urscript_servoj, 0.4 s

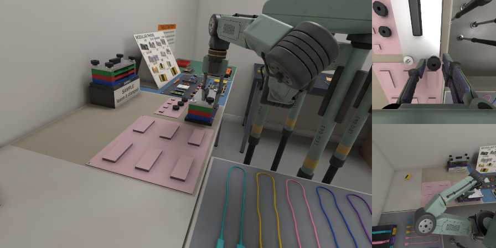R joints -44 113 55 143 -131 -91 -152, 406 -147 111, 0 0 -100, -72 69 0, 38. Torso joints 605. Base. Camera 867 466 381, -45 -76 -46, -88 47 9
servoj([-0.7750, 1.9698, 0.9615, 2.4884, -2.2841, -1.5847, -2.6541])
rq_move(174)
set_torso([0.605])
set_base([0.000, 0.000, 0.0000])

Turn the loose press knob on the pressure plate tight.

servoj([-0.7603, 1.9518, 0.9586, 2.4824, -2.2828, -1.6057, -2.6402])
rq_move(199)
set_torso([0.604])
set_base([0.000, 0.000, -0.0004])
